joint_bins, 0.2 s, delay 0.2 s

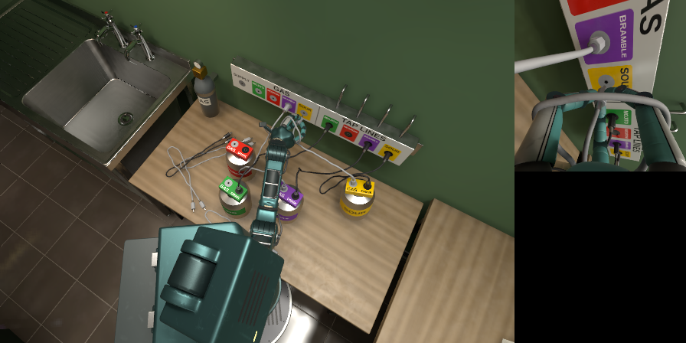R joints -75 26 91 4 -68 50, 299 601 288, 66 72 -23, 59 -29 75, 12, tips 0 -13 149, 14 8 150, -12 7 149. Torso joints 728. Base. Camera 113 -41 1293, 1 41 -91, 100 -8 -2

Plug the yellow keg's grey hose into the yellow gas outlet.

129 131 123 129 130 127 74 128 128 128 128 128 128 128 128 128 128 128 128 128
